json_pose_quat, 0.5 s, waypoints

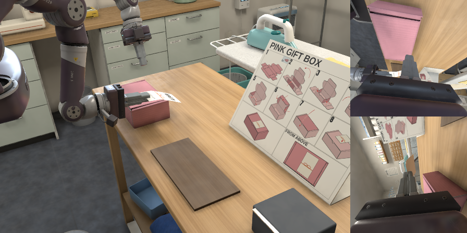R 462 -109 134, 99 -5 -11, -11 0 -99, 0. L 550 92 167, -2 -42 -91, 100 -8 1, 0. Base. Camera 122 -992 596, 39 78 -50, 87 -48 -7
{"right": {"position": [0.462, -0.109, 0.134], "rotation": [0.457, -0.515, 0.538, -0.486], "gripper": 0.000}, "left": {"position": [0.550, 0.092, 0.167], "rotation": [0.153, 0.717, 0.662, -0.155], "gripper": 0.000}, "base": [0.000, 0.000, 0.000]}

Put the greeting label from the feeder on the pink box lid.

{"right": {"position": [0.447, 0.036, 0.129], "rotation": [0.457, -0.516, 0.538, -0.486]}, "left": {"position": [0.549, 0.092, 0.167], "rotation": [0.152, 0.717, 0.662, -0.155]}}
